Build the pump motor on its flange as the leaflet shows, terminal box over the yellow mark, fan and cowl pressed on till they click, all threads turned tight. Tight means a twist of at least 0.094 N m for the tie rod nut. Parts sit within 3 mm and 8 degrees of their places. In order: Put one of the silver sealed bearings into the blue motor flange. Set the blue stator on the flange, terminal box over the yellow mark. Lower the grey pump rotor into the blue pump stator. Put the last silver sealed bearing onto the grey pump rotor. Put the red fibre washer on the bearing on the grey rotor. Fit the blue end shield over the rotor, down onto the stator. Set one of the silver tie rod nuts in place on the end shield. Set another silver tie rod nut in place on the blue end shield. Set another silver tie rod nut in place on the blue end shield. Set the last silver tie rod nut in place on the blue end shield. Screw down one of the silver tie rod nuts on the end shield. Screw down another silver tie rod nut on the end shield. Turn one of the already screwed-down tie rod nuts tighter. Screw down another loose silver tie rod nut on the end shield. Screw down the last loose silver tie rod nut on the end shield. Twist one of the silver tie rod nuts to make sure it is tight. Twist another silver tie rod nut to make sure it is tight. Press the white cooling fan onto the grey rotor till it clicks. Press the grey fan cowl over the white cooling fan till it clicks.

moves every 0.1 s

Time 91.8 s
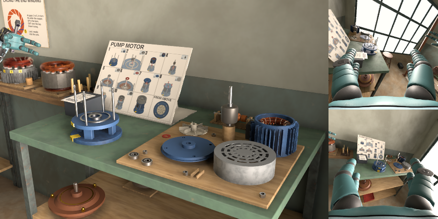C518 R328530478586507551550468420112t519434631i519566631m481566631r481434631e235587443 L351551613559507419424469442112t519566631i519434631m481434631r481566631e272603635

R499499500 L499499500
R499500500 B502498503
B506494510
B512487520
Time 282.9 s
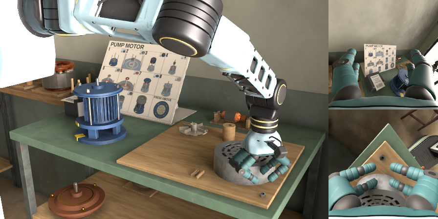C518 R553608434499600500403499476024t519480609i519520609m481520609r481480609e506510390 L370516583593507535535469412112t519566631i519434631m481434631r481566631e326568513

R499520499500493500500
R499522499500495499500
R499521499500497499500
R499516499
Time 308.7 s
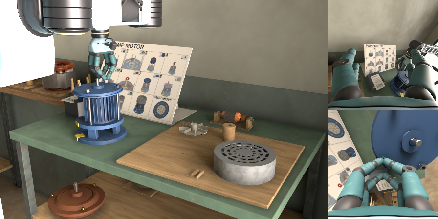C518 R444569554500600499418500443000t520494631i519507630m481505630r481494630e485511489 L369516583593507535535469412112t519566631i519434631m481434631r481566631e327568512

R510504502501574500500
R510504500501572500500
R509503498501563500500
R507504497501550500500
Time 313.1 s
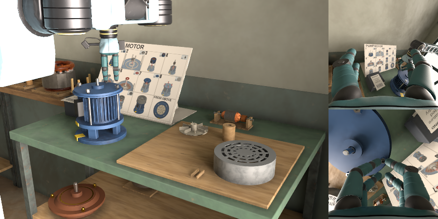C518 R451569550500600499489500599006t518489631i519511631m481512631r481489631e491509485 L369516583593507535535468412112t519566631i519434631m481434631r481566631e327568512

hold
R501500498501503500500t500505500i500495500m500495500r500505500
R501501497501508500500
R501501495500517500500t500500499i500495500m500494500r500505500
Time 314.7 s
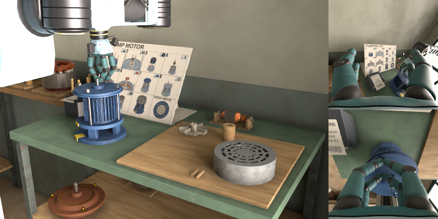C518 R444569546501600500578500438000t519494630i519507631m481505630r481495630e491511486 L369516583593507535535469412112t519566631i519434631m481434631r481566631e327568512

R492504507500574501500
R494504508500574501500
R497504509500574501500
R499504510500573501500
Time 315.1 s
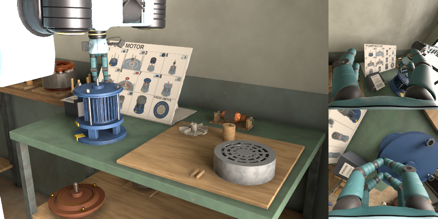C518 R442569550500600500502500400000t519494630i519507630m481505630r481495630e487512488 L369516583593507535535469412112t519566631i519434631m481434631r481566631e327568512

R502504510500573500500
R504504509500573500500
R506504508500574501500
R508503506501574501500
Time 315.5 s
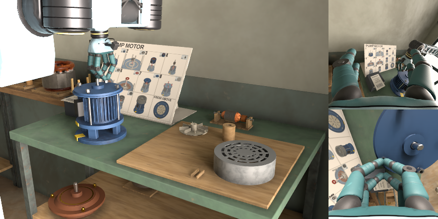C518 R444569553501600499424500435000t519494630i519507630m481505630r481495630e485512489 L369516583593507535535468412112t519566631i519434631m481434631r481566631e327568512

R509503504501574501500
R510504501501574500500
R510504499500572500500
R509504498500563500500
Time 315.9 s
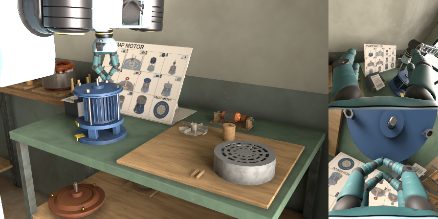C518 R447569554500600499401500515000t519494630i519507630m481505630r481495630e486513489 L369516583593507535535469412112t519566631i519434631m481434631r481566631e327568512

R507504497501550500500
R504503497501531500500
R502503498501516500500
hold
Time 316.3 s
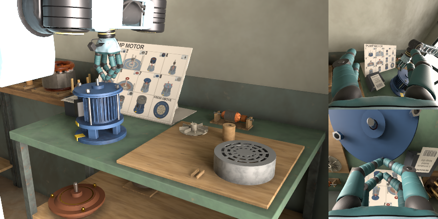C518 R449569554500600500413500549000t519494630i519507630m481505630r481495630e487514488 L369516583593507535535469412112t519566631i519434631m481434631r481566631e327568512

hold
hold
R499502500500498500500t500513493m500480488
R499501500500495500500t500509495i500485492m500486492r500514492
R498499500501491500500t500501499i500496498m500497498r500503498
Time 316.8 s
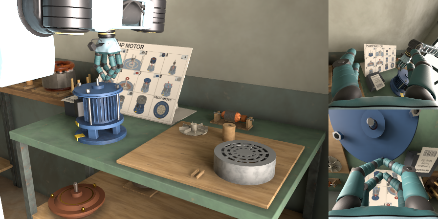C518 R449569554500600499412500548000t519494630i519506630m481505630r481495630e487514488 L369516583593507535535469412112t519566631i519434631m481434631r481566631e327568512

R497497500501486500500t499495501i500504501m500505501r500495501
R496496500501476500500t499495501i500505501m500506501r500494501
R495496500500466500500t500496501
R493497499500452500500
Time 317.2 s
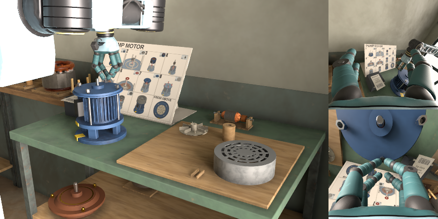C518 R447569555500600500403500524005t518489631i519510631m481511631r481489631e486513488 L369516583593507535535468412112t519566631i519434631m481434631r481566631e326568512

R490498498500440500500
R489499496500433501500i500501500
R490499494500430500500
R491500492500429500500
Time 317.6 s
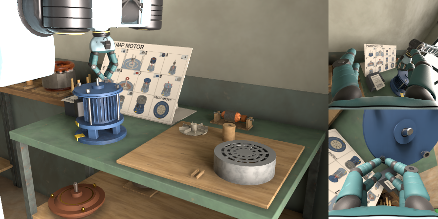C518 R444568554500600500413500451007t519489631i519511631m481512631r481488631e485512489 L369516583593507535535468412112t519566631i519434631m481434631r481566631e327568512

R493500490500429500500
R495500489500429500500
R497499488500429500500
R499499488500429500500
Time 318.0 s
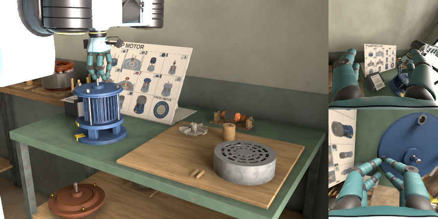C518 R442568551500600500480500402007t519489631i519512631m481512631r481488631e487511489 L369516583593507535535468412112t519566631i519434631m481434631r481566631e327568512

R501499487500429500500
R504500488500429500500
R506500489499429500500
R508500490499429500500
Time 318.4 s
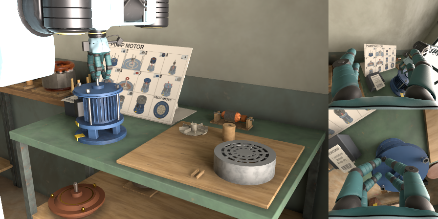C518 R442568548501600500552500415007t519489631i519512631m481512631r481488631e490511487 L369516583593507535535468412112t519566631i519434631m481434631r481566631e327568512

R510499492499429500500
R511499494500429501500
R512499496500429501500
R511500499500429500500
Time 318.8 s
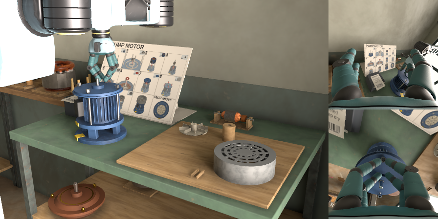C518 R446568545500600500600500494007t519489631i519512631m481512631r481488631e493510484 L369516583593507535535468412112t519566631i519434631m481434631r481566631e327568512

R511500501500429500500
R510499504500429500500
R509499506500428500500
R508500507500428500500
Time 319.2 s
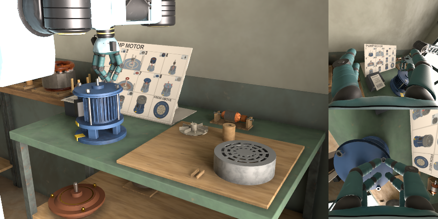C518 R450568547500600500570500572007t519489631i519512631m481512631r481488631e494509484 L369516583593507535535468412112t519566631i519434631m481434631r481566631e327568512

R506501508500430500500
R504502508500439500500
R501503506500451500500
R500503503500470500500
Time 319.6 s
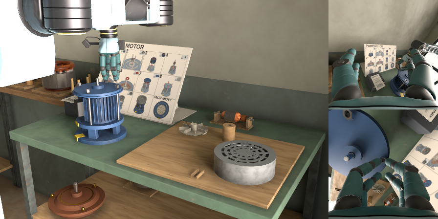C518 R451569550500600500502500600007t519489631i519512631m481512631r481488631e492510485 L369516583593507535535468412112t519566631i519434631m481434631r481566631e327568512

hold
hold
hold
hold
R501500498501503500500t500505500i500495500m500494500r500506500
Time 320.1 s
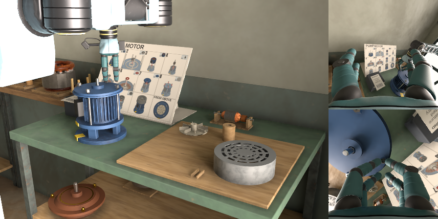C518 R451569550500600500489500599007t519489631i519512631m481512631r481488631e491510485 L369516583593507535535468412112t519566631i519434631m481434631r481566631e327568512

R501500498500507500500
R501501496500516500500t499500500i500499500m500494500r500506500
R500502494500528500500t500504498i500494497m500494497r500506497
R499503492500545500500t500508497i500488495m500489495r500511495
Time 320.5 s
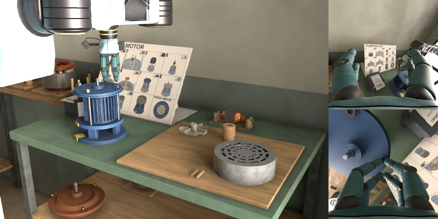C518 R451569550500600500506500600002t518491631i519509631m481507632r481493632e492510485 L369516583593507535535468412112t519566631i519434631m481434631r481566631e327568512

R497503489500560500500t500509497i500487495m500489494r500511494
R495503489500569500500t500508497i500488495m500488494r500512494
R493504490500572499500t500508496i500487494m500487493r500513493
R491504492500573500500t500509496i500486494m500486493r500514493
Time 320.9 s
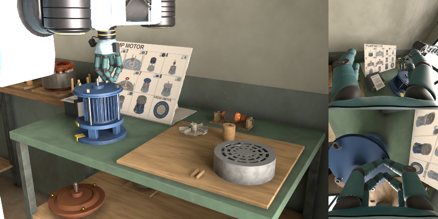C518 R450569547500600501573500569000t518494630i519507630m481506631r481494631e494510484 L369516583593507535535469412112t519566631i519434631m481434631r481566631e327568512

R489504493500574500500t500510495i500485492m500485492r500515492
R488504496499574500500t500511495i500483492m500484491r500516491
R488503498499574500500i500482491m500482490r500517490
R488503501499573500500t500512494i500481490m500481490r500518490
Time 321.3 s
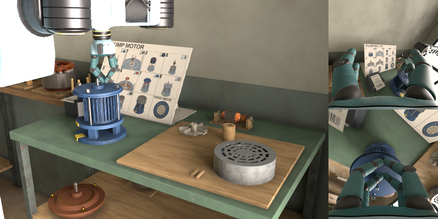C518 R446569545500600501599500488000t519494630i519507630m481505631r481495630e492511485 L369516583593507535535469412112t519566631i519434631m481434631r481566631e327568512

R489503503500573500500t500513494i500480490m500480489r500519489
R491503506500573501500t500514493i500479488m500479488r500521488
R492503507500574501500
R494503509500574501500
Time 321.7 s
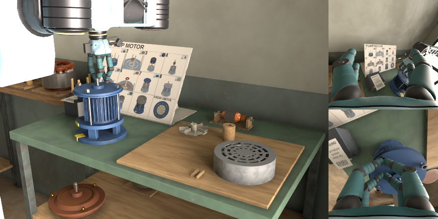C518 R443570547501600500554500416000t519494630i519507630m481505631r481495630e489512487 L369516583593507535535469412112t519566631i519434631m481434631r481566631e327568512

R497503510500574501500
R499503510500573500500
R502503510500573500500
R504503509500574500500
